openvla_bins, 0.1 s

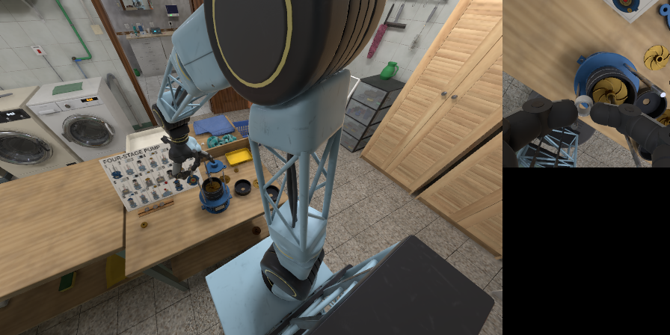R -259 17 722, -5 66 75, 50 -64 59, 11, tips 0 -21 159, 30 95 176, 0 14 161, -30 103 172. Base. Camera 1632, 0 -68 -73

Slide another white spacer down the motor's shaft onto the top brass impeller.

140 123 130 127 121 120 0 128 128 128 128 128 128 128 128 128 128 127 129 128 128 128
